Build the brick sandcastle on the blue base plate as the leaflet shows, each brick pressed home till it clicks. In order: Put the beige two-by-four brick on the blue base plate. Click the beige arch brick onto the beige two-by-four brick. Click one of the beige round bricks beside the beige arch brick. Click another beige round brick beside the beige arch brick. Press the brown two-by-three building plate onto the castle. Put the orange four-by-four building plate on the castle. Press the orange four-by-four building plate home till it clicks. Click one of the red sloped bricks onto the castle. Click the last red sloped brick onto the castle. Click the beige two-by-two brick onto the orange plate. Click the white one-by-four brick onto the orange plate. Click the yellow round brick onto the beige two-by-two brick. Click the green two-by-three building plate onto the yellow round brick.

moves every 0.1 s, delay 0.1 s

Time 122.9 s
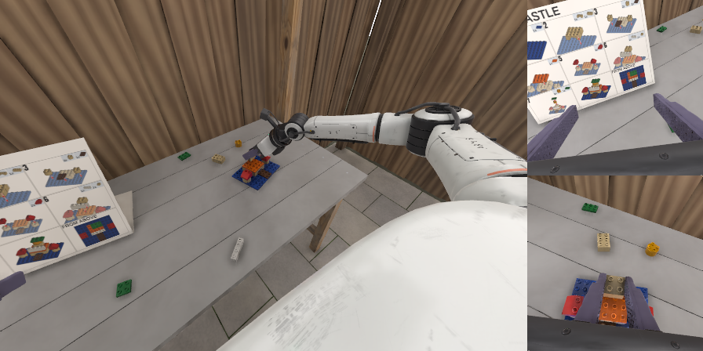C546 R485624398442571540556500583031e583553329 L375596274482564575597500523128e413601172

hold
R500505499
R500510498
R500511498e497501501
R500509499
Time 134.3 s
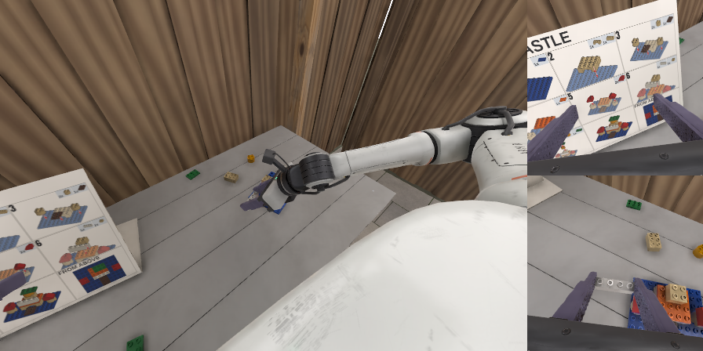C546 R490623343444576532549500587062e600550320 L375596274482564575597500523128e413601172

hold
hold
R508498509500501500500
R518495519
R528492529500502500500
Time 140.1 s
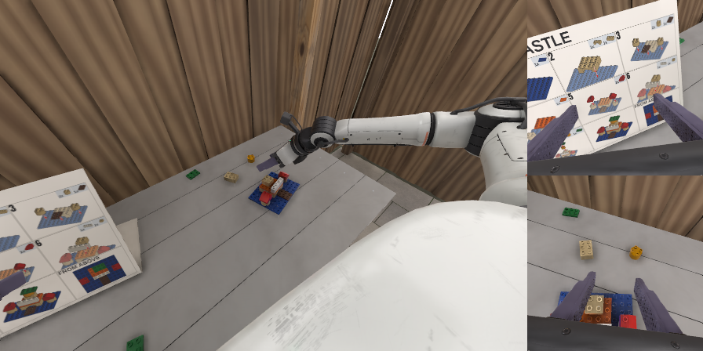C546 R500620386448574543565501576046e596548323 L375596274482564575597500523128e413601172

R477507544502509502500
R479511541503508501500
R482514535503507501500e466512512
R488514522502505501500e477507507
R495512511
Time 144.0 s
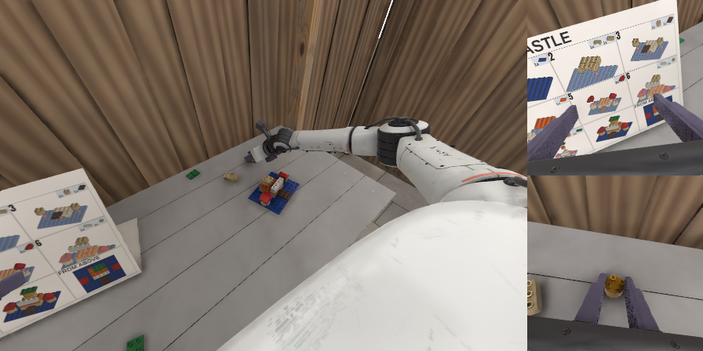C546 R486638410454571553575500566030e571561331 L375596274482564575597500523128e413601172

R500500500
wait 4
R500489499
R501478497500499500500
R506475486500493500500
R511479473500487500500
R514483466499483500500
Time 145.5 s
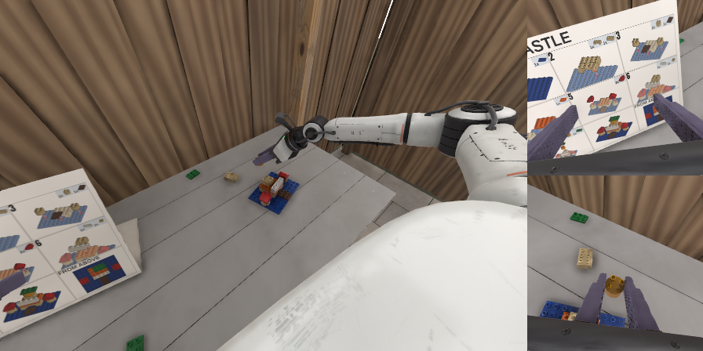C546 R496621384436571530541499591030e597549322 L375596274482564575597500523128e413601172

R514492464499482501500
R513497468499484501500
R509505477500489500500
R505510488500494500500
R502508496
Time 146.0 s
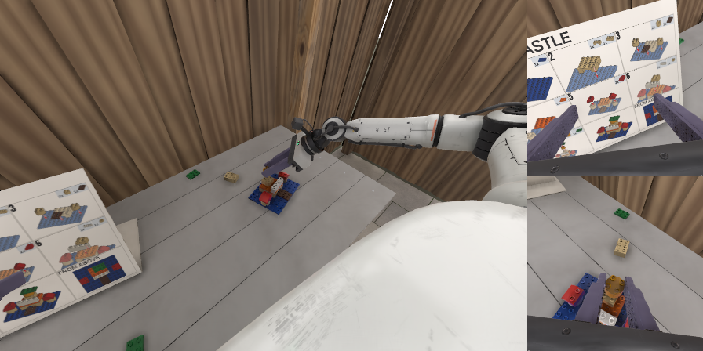C546 R502621370430571513518500598030e604548317 L375596274482564575597500523128e413601172

hold
hold
hold
R500503500
R500507499499500499500
R500507499
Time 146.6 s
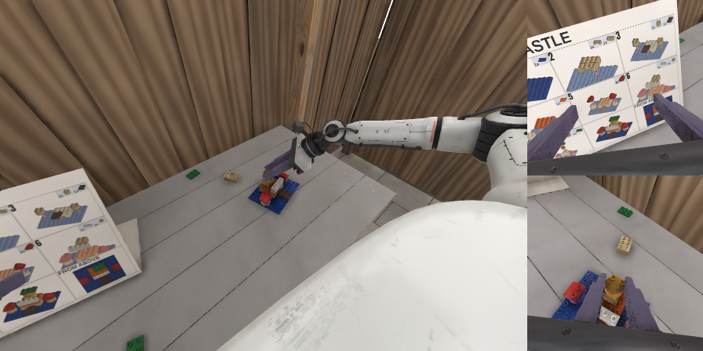C546 R502623370430571513518500598030e604548317 L375596274482564575597500523128e413601172

R500505499
R500505499
R501506498499499499500
R501509497499499498500
R502512496
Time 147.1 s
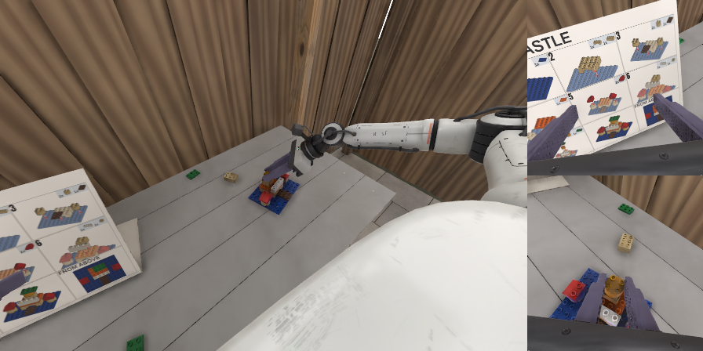C546 R502624370431571512518501598030e603549318 L375596274482564575597500523128e413601172

R502514496498499498500
R503515495498499497500
hold
hold
R502512496498499497500
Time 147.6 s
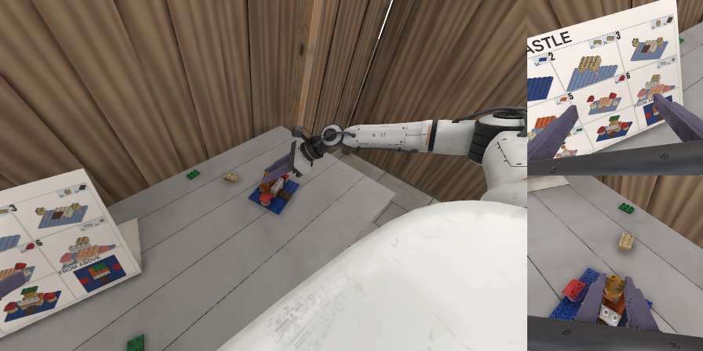C546 R502625370431571513518500598030e603549318 L375596274482564575597500523128e413601173

R501508498498500498500
R501504499499500499500
R500501500500500500510
R500500500500500500507
hold
hold
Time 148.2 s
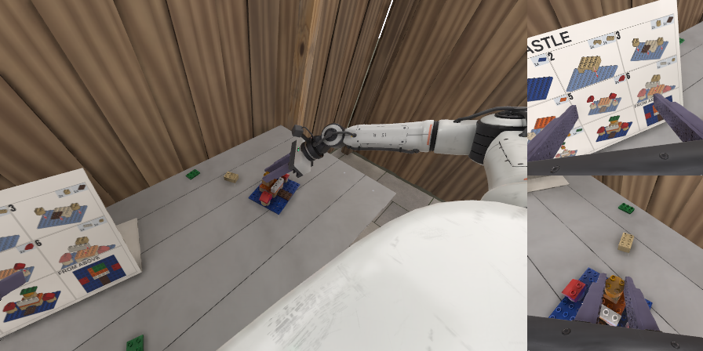C546 R502625370431571513518500598039e603549317 L375595274482564575597500523128e413601172

hold
hold
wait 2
R500490500e501494500
R496481501e501490501
R481483505500503500500e492497507
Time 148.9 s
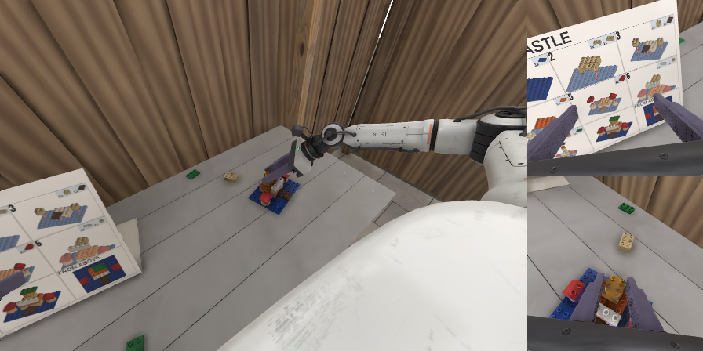C546 R502622370430571513518500598037e604547318 L375596274482564575597500523128e413601172

R465491508500507500500e482503514
R455498509500509500500
R452501511500509500524
R452504512500509500500
R452504512500510500500
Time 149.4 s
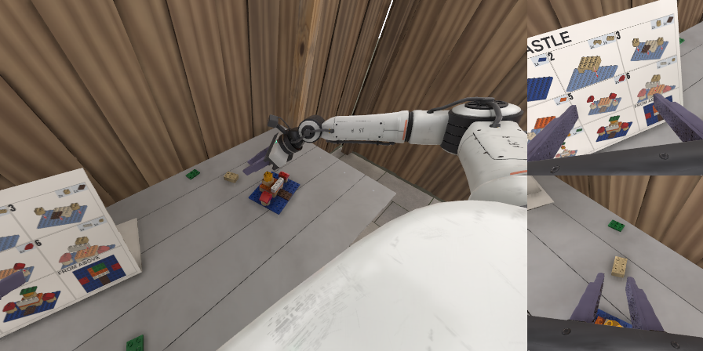C546 R481619375433571521531500595038e588550328 L375595274482564575597500523128e413601172

R452504512500510500500
R452504512500510500500
R452504512500510500500
R452504511500510500500
R452505511500510500500
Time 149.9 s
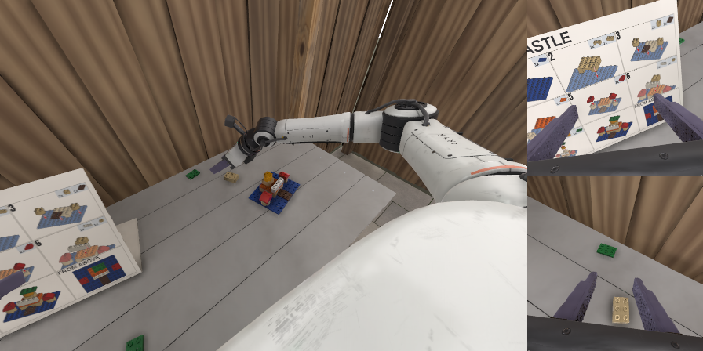C546 R454621381438571533547500588061e562555334 L375595274482564575597500523128e413601172

R453506511501510501500
R457510510501509501500
R464513509500508500500
R477514506500506500500
R490514503e483504495
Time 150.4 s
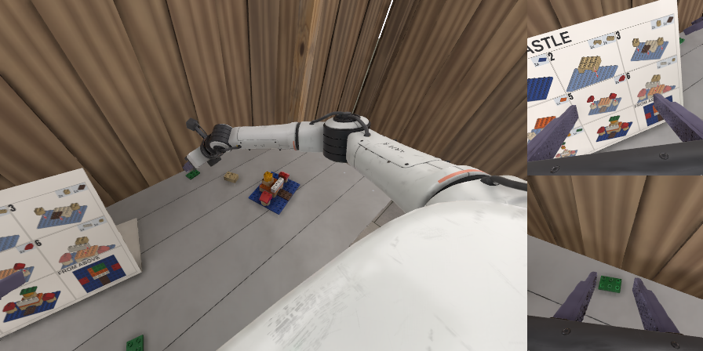C546 R431625386443571542560500580061e537560331 L375595274482564575597500523128e413601172

R499509502
hold
R501501500
hold
hold
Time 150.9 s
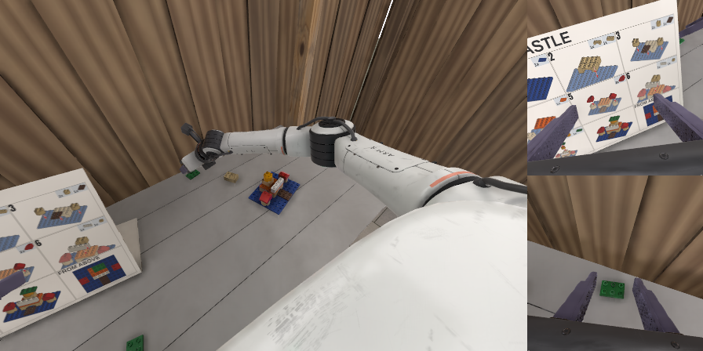C546 R430628387444571543561500579061e535561331 L375595274482564575597500523128e413601172

hold
R498506502
R496512503
R495517503
R495518503
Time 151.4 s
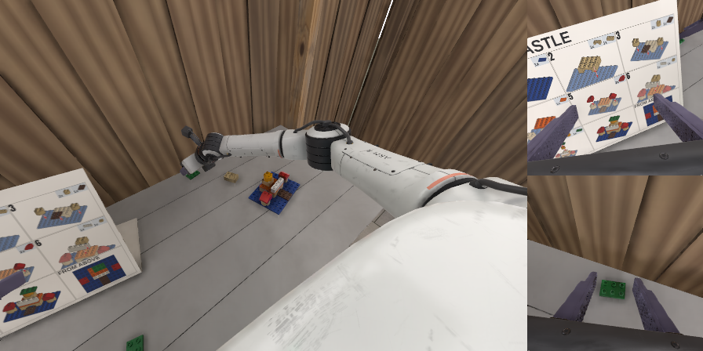C546 R429633388444571543561500579061e532563329 L375595274482564575597500523128e413601172

R497517502
R499512501
R500506500
hold
hold
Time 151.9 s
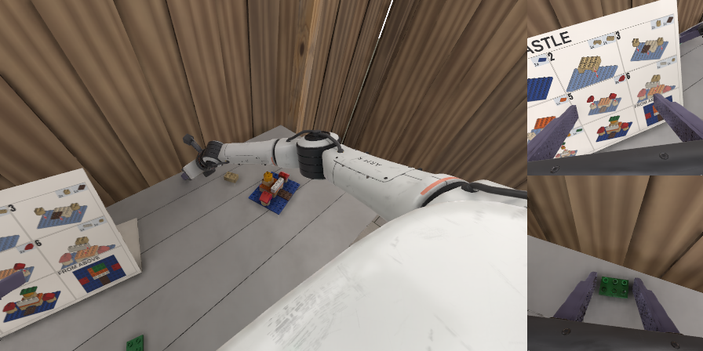C546 R428638388444571543561500579061e529566327 L375595274482564575597500523128e413601172

R500500500500500499460
R500500500500500499460
R500500500500500500460
hold
R500501500500500500460
R500501500500500500490
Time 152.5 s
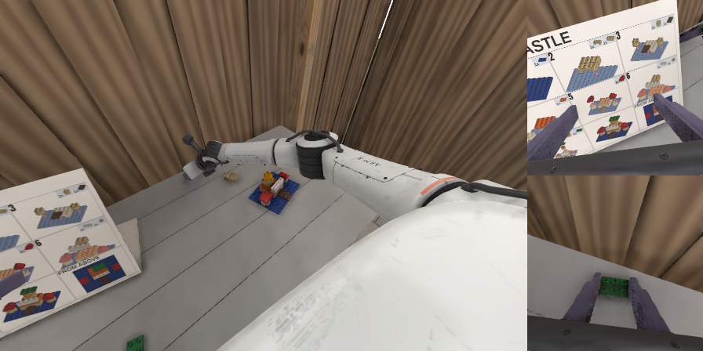C546 R428638388444571543561500579047e529566327 L375595274482564575597500523128e413601172

R500501500500500500490
R500501500500500500490
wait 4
R501490500
R504479499
R519475497
R535478493499499500500
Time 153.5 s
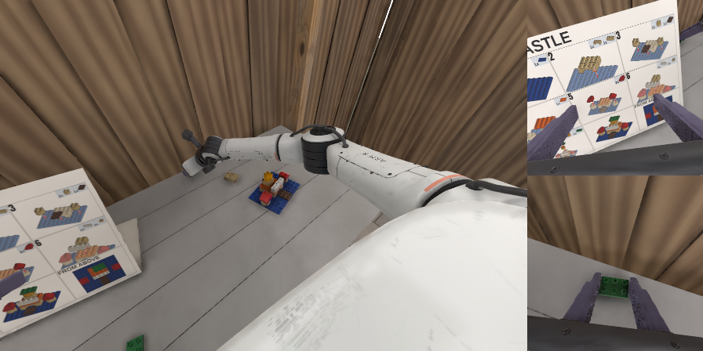C546 R432632387445571544561499579047e536562330 L375596274482564575597500523128e413601172

R546483491499498500500
R549486490
R550488489500498500500
R550488489500498500500e555486498
R550488489499498500500
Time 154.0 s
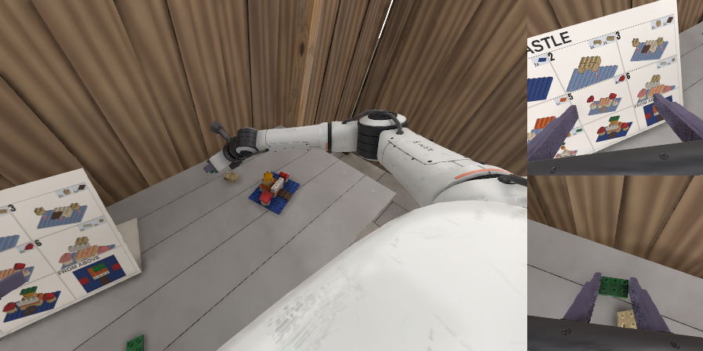C546 R458624382443571542559499581047e566557333 L375596274482564575597500523128e413601172

R550488489499498500500
R550488489499498499500
R550488489500498499500
R550488490500498500500
R550490490500498500500
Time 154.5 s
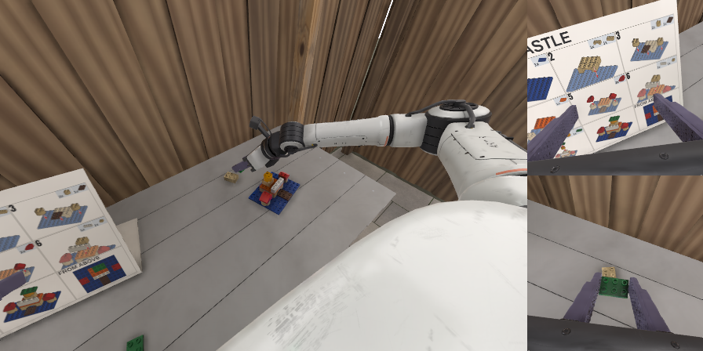C546 R485617376442571540557499582047e592549325 L375596274482564575597500523128e413601172

R548494490499498500500
R543498491499498500500
R529504494
R514509497
R504507499
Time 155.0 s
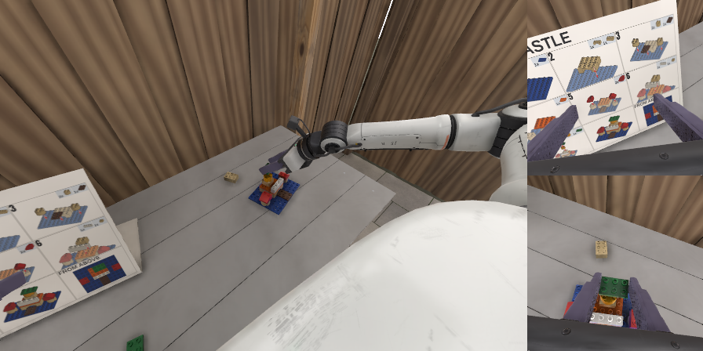C546 R503617372441571538554500584047e607544315 L375596274482564575597500523128e413601172

R502503500500500499500
hold
hold
hold
R500503500
R500506500501501500500
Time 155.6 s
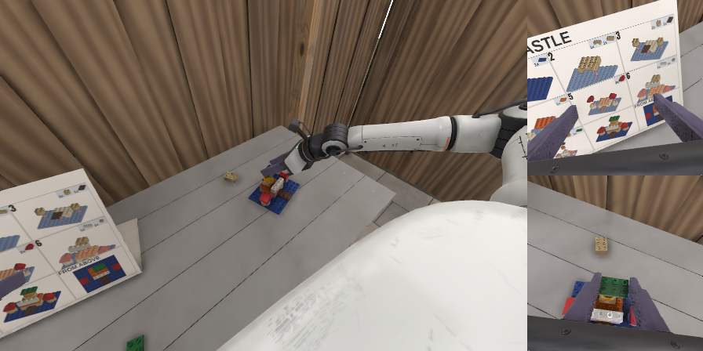C546 R504618372442572538554500584047e607545315 L375596274482564575597500523128e413601172

R500507500
R500506499
R501506499500500499500
R502506499499500498500
R503510499
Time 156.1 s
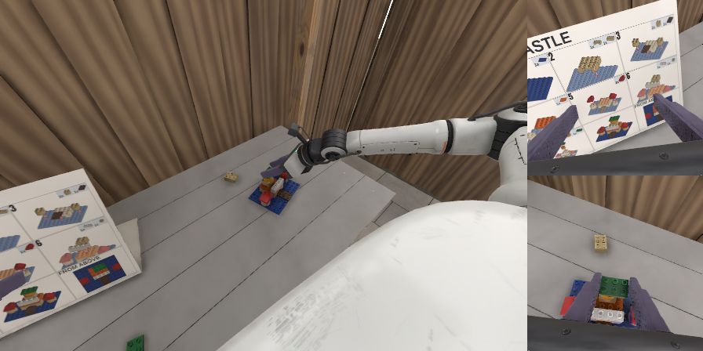C546 R504620372442571539555498584047e606545316 L375596274482564575597500523128e413601172

R503513498498500498500
R504515498498501497500
R504515497
R505516497498500496500
hold
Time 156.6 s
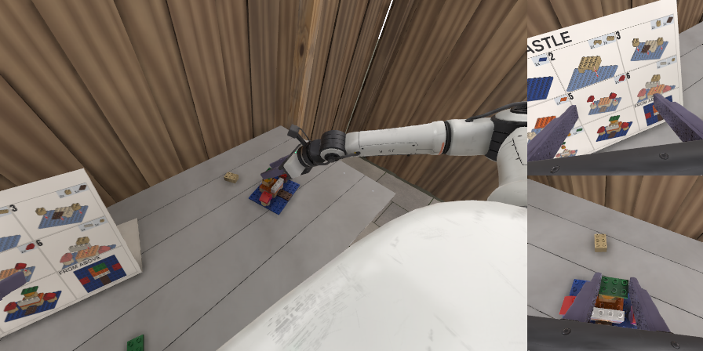C546 R504621373442571540555498583047e606546316 L375596274482564575597500523128e413601173

hold
R503512498498500497500
R502508499499500498500
R501504499499500499500
R500501500500500500510
R500500500500500500506
hold
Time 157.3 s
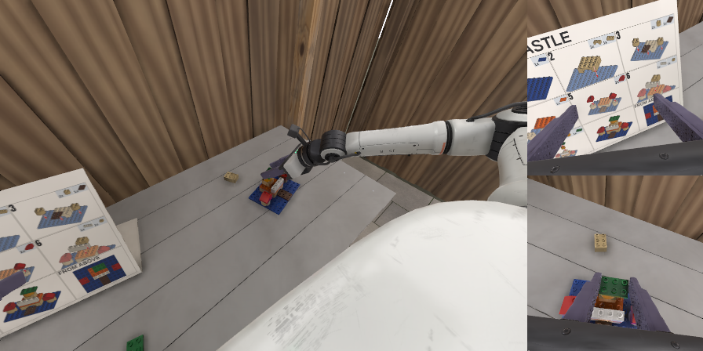C546 R504621372442571540555498583047e606546315 L375596274482564575597500523128e413601172

hold
hold
hold
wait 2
R500489500
R502477498
